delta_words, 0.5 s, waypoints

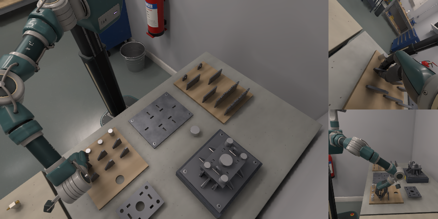R -332 754 207, 9 98 19, -69 -8 72, 1, tips 15 39 125, 23 55 126, 7 54 126, -10 40 65, -21 39 59. Base. Camera 1641, -2 84 53, 100 2 0

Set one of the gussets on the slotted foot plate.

R right 13 up 37 away 10 close 1t505540477i496480490m497479487r500500494l501500496
